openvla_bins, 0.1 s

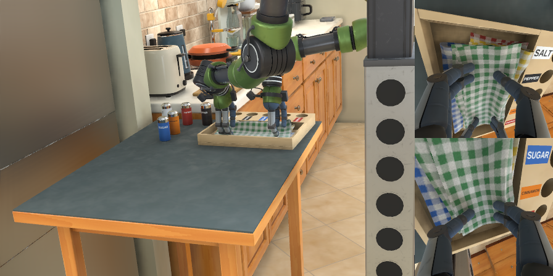R 222 -33 1711, 21 80 56, 35 -59 72, 32, tips 0 -25 145, 12 25 147, -12 24 147. L 72 -35 1762, 19 83 52, 37 -55 75, 33, tips 0 26 146, 12 -24 147, -12 -24 147. Base. Camera 525, -9 -95 -29

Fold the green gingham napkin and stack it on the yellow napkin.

128 126 127 128 128 128 88 128 119 128 128 134 128 128 135 128 128 127 128 128 128 128 67 128 128 128 128 128 128 128 128 128 128 128 128
